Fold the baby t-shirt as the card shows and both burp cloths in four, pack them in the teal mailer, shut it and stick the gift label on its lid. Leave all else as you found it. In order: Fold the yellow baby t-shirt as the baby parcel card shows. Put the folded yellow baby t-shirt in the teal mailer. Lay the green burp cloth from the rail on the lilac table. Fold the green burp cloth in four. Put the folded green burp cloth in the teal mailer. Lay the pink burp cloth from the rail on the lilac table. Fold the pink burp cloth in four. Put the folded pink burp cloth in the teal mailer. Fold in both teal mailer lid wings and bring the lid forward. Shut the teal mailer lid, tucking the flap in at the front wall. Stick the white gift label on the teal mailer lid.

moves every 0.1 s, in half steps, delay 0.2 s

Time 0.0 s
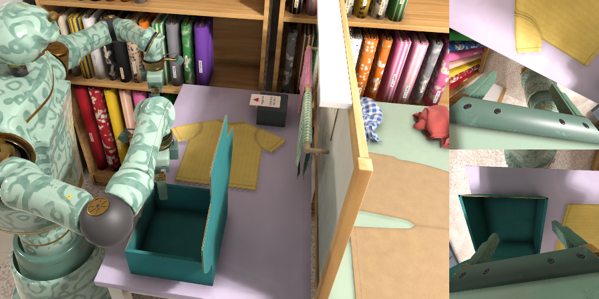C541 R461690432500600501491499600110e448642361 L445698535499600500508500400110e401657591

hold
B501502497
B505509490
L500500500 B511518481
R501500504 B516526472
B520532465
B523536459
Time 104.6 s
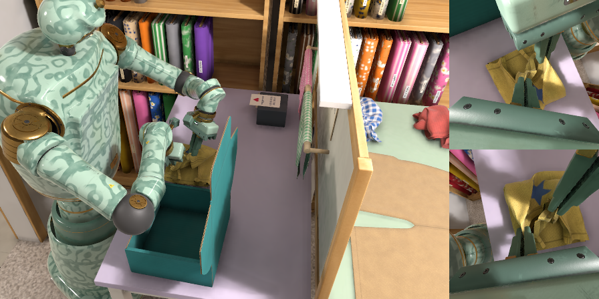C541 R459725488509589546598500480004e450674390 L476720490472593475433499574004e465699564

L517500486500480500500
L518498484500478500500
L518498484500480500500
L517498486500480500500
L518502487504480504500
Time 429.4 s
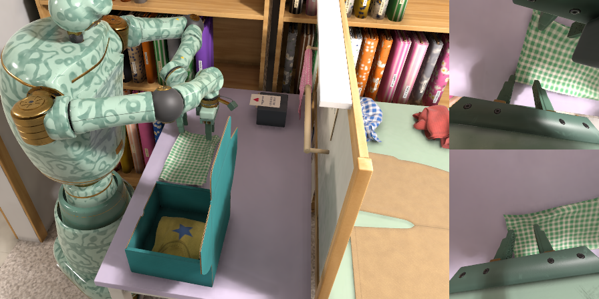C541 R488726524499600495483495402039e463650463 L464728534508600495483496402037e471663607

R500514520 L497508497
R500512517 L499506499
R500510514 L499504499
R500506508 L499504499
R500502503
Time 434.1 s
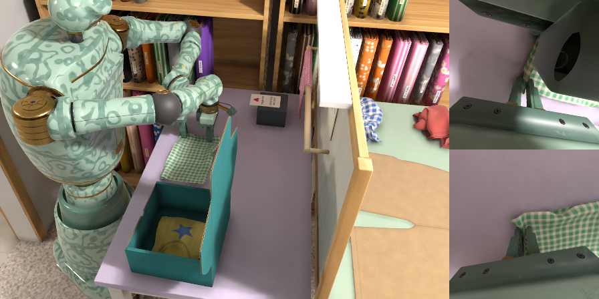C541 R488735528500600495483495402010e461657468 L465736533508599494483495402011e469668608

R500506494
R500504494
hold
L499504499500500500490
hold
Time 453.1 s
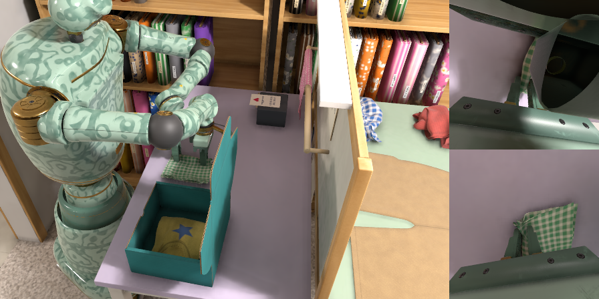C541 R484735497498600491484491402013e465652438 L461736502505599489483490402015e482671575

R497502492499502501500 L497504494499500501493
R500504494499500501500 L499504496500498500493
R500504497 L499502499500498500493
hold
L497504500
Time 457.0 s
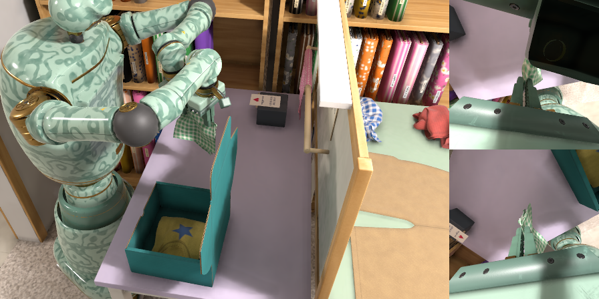C541 R489681484505599515434515426004e454627411 L472682500515599506434515426006e483628566

R493488490503516497500 L497488500504516499500
L497494500
R499498499500504500500
hold
L499500501
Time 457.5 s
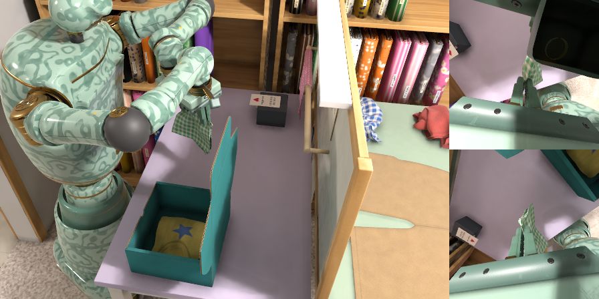C541 R487678482508598517427517434004e451627407 L472680499517598507427518434006e483627565

hold
hold
hold
hold
hold
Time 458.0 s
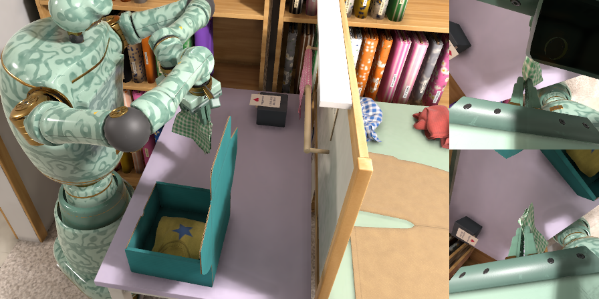C541 R487678482508598517427517434004e451627407 L472680499517598507427518434006e483627565

hold
hold
hold
R494500492500510497500 L499498496501510499500
R487500482500520497500 L499498493501520496500
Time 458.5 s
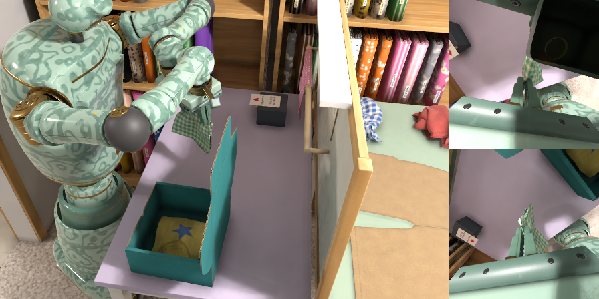C541 R487678482508598517427517434004e451627407 L472680499517598507427518434006e483627565

R482498473501526496500 L497498489501526496500e506518492
R479498473501528496500 L499498487500526497500
R480500474500528497500 L499498487501526499500
R484500479500524497500 L499498490503524497500
R490500487501516499500
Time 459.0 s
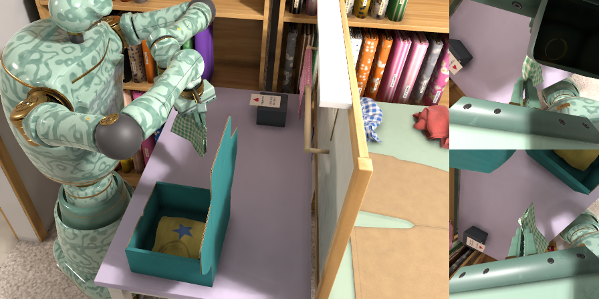C541 R483678476514598516415520451004e447627400 L472679496521598504415520451006e484630563

L499500499
R499500499
hold
hold
L499500501500500500500 B500492500
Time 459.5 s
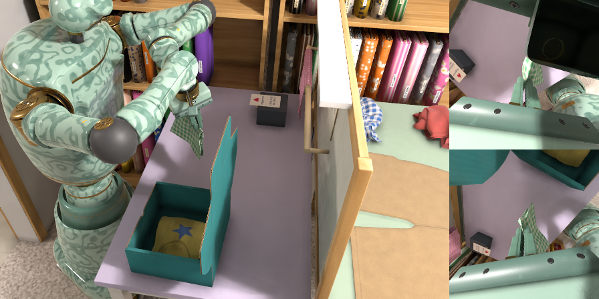C541 R482678475516597516412521457004e446627399 L472679496522597503412521457006e484630562

B501479500
L499500496500500500500 B502466501
L497500492 B503461501
B502465501
B501478500
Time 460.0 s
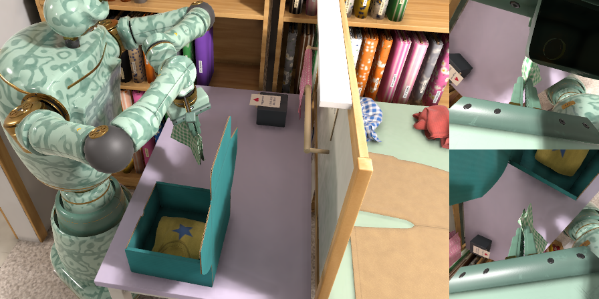C541 R481678463516597516412521457004e445627387 L470679484522597503412521457006e482630551

R500500506497500500500
hold
hold
hold
hold
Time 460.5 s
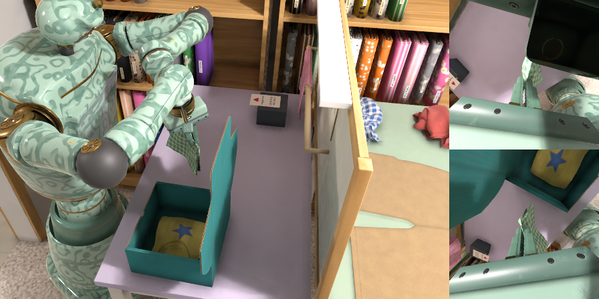C541 R480678458515598515412521456004e444627382 L470679479522597503412521457006e482630545

hold
hold
hold
hold
R496498493500506500500 L499498493500506500500
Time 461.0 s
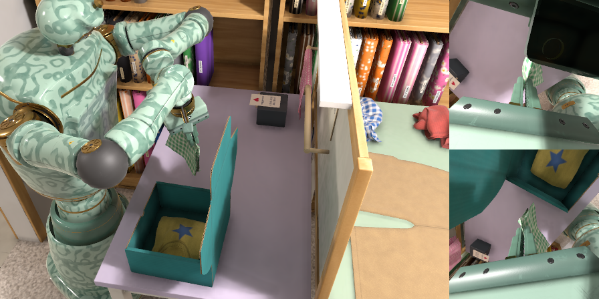C541 R480678458515598515412521457004e444627382 L470679479522597503412521457006e482630545

R493498484500512500500 L497498486500512500500
R489500469500516500500 L497500475500516500500
R485500459500518500500 L497500463500518500500
R482500448500520500500 L497498452500520500500
R479498442500522500500 L497498446500520500490
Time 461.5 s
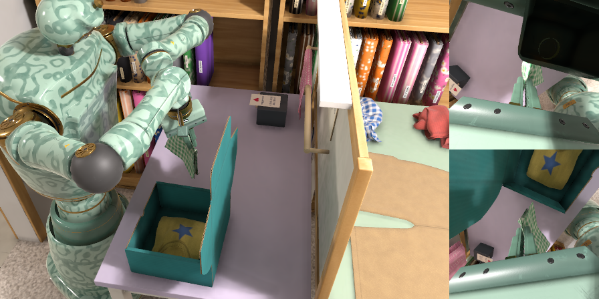C541 R478678452517598514408521466004e441628377 L469679474522598501408521466006e482632541

R476498436500522500500 L497500443500522500500e497524449
R476498433500522500500 L497500441499522499500e496528448
R479500436499522501500 L497498441499522499500e494524452
R479500439499522501500 L496498442500522500500e492520452
R480500441499520501500 L497500443499520501500e489520449
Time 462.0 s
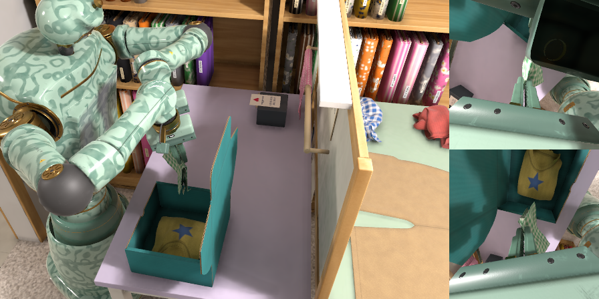C541 R473678436519597511404521484004e428629366 L469679459522598497404521484005e481637528

R480500441499518501500 L496500442499518501500e487522450
R482500439499516501500 L496500439499516501500e483520446
R482500439500516503500 L497500438499516501500e480522446
R482502439500516503500 L499502439499518501500
R483504443499516504500 L497504443499516501500
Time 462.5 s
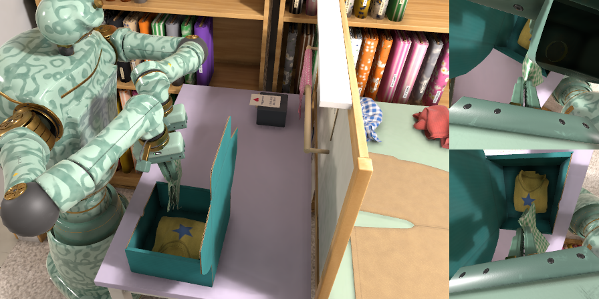C541 R468678420520598508402520500004e415632357 L468679444519598494402519499005e477642515

R485504453497516503500 L497504452499516501500
R486504463497514503500 L496504462499514501500
R489510475499510504500 L496510473500510503500
R490516482500506506500 L496518482501506504500
R492526486501506507500 L497526486500504506500
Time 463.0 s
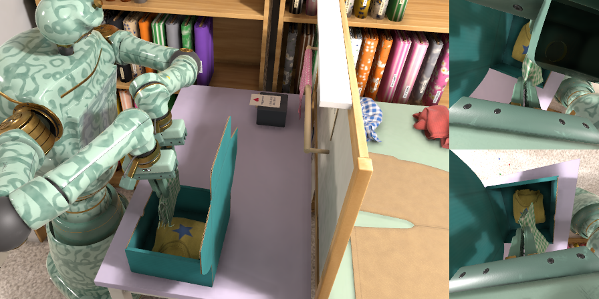C541 R464680409517598505402517512004e406635353 L467681432515598491402516512005e472647505

R492534489501504507500 L494534489500504506500
R493538493500504506500 L496536493500504506500e494540492
R493536496500504506500 L496538496501504507500
R489534500500502506500 L493534499501504507500
R484532501501502507500 L487532501501502507500
